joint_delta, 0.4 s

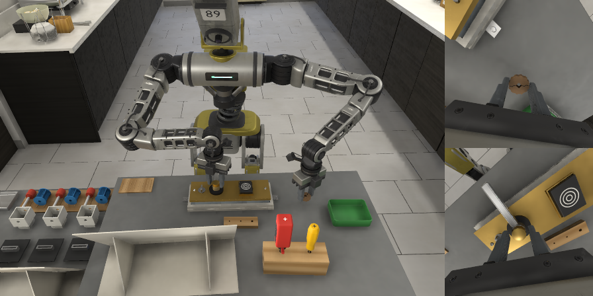R joints 63 20 -84 111 66 -95 106, 329 -14 90, -1 1 -100, 29 96 1, 37. L joints 82 72 -111 118 -107 66 -96, 339 314 53, 0 0 -100, -57 82 0, 38. Torso joints 453. Base. Camera 1195 113 948, -78 -9 -62, -9 100 -3

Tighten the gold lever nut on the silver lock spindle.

R503501502503504498490502 L524558540359596522268490 B500500500
